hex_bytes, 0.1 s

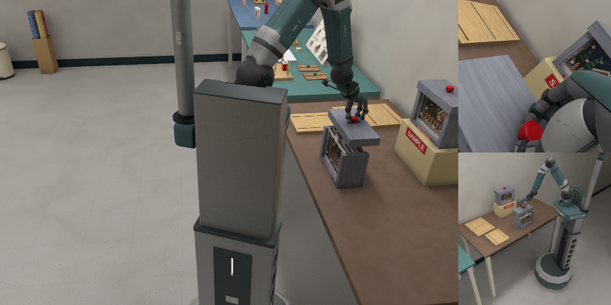R 475 730 1364, 0 100 0, 88 0 47, 21, tips 15 28 124, 22 63 125, 4 64 125. Base. Camera 974, 0 54 84, 100 0 0

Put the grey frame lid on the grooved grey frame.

8087EB811800800800F0C800800800800800800800800800800800800
